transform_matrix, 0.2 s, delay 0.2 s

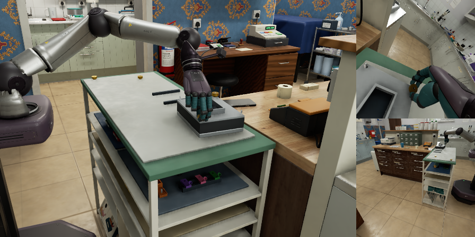R 592 -257 940, 0 0 -100, -11 -99 0, 15, tips 14 32 124, 26 62 125, 8 62 124, -9 40 63, -21 39 57. Base. Camera 236 -1030 1294, 32 86 -40, 94 -34 2
matrix: 0.994 -0.110 0.002 0.592 -0.110 -0.994 0.004 -0.257 0.001 -0.004 -1.000 0.940; gripper: 0.015; thumb: 0.014 0.032 0.124; index: 0.026 0.062 0.125; middle: 0.008 0.062 0.124; ring: -0.009 0.040 0.063; little: -0.021 0.039 0.057
base: 0.000 0.000 0.000

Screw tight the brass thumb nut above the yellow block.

matrix: 0.867 -0.498 -0.001 0.594 -0.498 -0.867 0.001 -0.258 -0.001 0.000 -1.000 0.941; gripper: 0.000; thumb: 0.021 0.073 0.101; index: 0.020 0.039 0.115; middle: 0.005 0.041 0.113; ring: -0.010 0.040 0.059; little: -0.021 0.040 0.053
